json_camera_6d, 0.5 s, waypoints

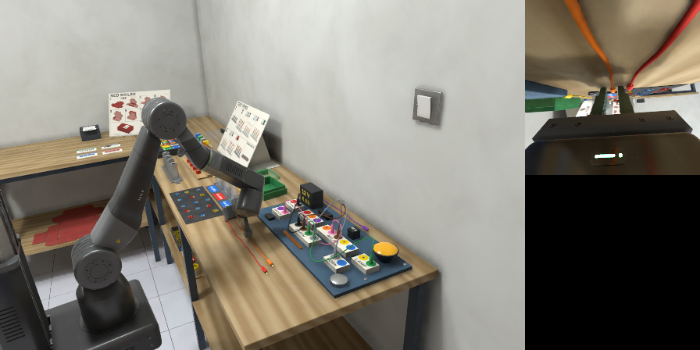R -108 149 1411, -30 27 92, -91 21 -36, 20. Base. Camera 1483, -6 -92 -38
{"arm": {"position": [-0.108, 0.149, 1.411], "rotation": [0.284, 0.941, -0.183, -0.911, 0.206, -0.357], "gripper": 0.020}, "base": [0.000, 0.000, 0.000]}

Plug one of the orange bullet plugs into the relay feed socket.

{"arm": {"position": [-0.109, 0.151, 1.413], "rotation": [0.284, 0.940, -0.191, -0.911, 0.203, -0.358], "gripper": 0.000}, "base": [0.000, 0.000, 0.001]}
